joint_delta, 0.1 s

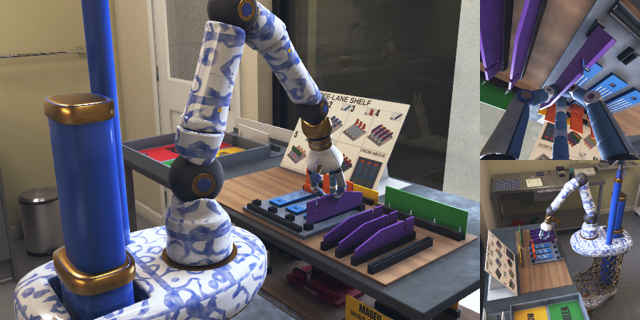R joints 14 10 16 131 -8 22 -84, 463 10 89, 31 1 -95, -4 100 0, 0, tips 0 -10 146, 6 5 145, -5 5 146. Torso joints 527. Base. Camera -420 -849 553, 55 79 -29, 82 -58 -2

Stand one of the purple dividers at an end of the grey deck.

R493513494504487483512530t500527482i472482474m528482473 B500500500
